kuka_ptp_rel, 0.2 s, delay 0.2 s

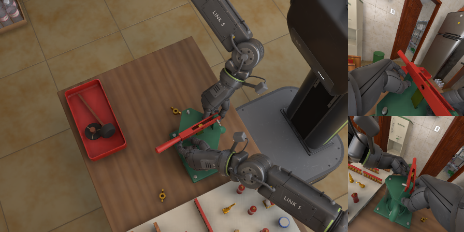R joints 113 24 -111 133 51 -69 131, 416 30 186, 5 35 -94, 100 -4 4, 0, tips 12 38 101, 12 61 102, 6 38 53, -9 36 47, -18 35 43. L joints 81 56 -96 120 37 -19 116, 507 42 186, -2 -87 -49, -100 3 -1, 0, tips 13 -39 102, 13 -59 103, 5 -38 52, -9 -36 47, -18 -35 43. Torso joints 645. Base. Camera 664 347 1148, -14 -36 -92, -90 43 -3

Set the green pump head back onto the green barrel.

R: PTP_REL {A1 0.02, A2 0.01, A3 0.02, A4 0.05, A5 0.01, A6 -0.03, A7 0.03}
L: PTP_REL {A1 -0.09, A2 0.08, A3 0.07, A4 0.11, A5 -0.08, A6 -0.04, A7 0.01}
L: SET_thumb({thumb_x -4.7, thumb_y 25.7, thumb_z 17.1})
L: SET_index({index_x -9.4, index_y -39.9, index_z 28.0})
